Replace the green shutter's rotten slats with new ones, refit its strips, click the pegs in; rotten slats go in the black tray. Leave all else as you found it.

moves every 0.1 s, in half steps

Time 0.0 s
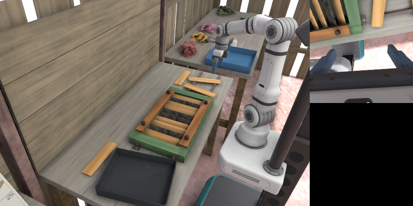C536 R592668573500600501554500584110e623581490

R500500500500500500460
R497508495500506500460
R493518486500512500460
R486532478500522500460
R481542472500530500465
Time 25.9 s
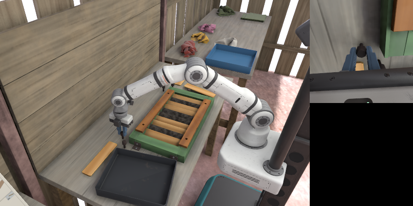C536 R457721491500600500589500454020e542625488

hold
hold
hold
hold
R500490500500500500511
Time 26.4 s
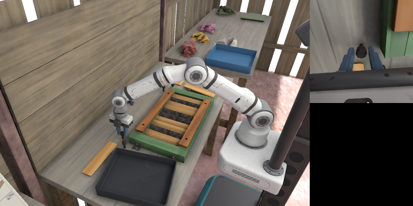C536 R457722491500600500589500454029e542625488

R500478500
R503454501
R505428504
R520426521500500500522
R542450546
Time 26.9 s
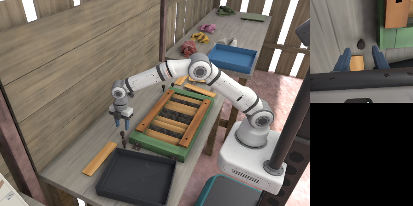C536 R459708493500600500589501454049e547619488

R561476565
R567492573
R570500574
R570502574499500498500
R570502574
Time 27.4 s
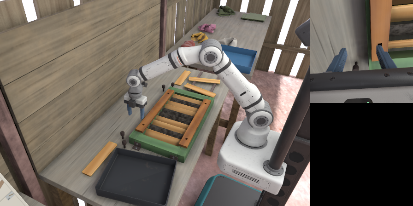C536 R477706512500600500589500454062e559607497

R568502575
R570502574
R570502574
R567502573
R563502571
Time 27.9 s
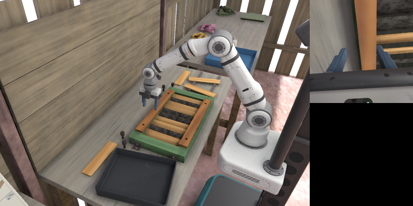C536 R496707533500600500589500454062e570600505

R552508557
R534514534
R517516516
R505508506
R501502502500500500500
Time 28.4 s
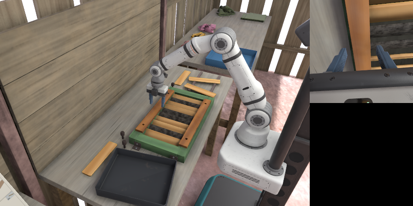C536 R504709542500600500589500454062e573599509

hold
hold
R499514498500500500491
R499528498
R500536500
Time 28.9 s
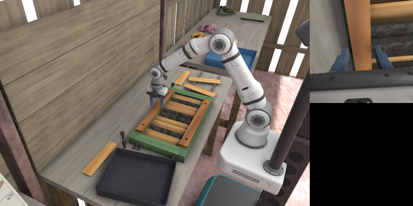C536 R504714541500600500589500454053e572600509

R500532500
R500518500
R500506500
hold
R500498500500500500476
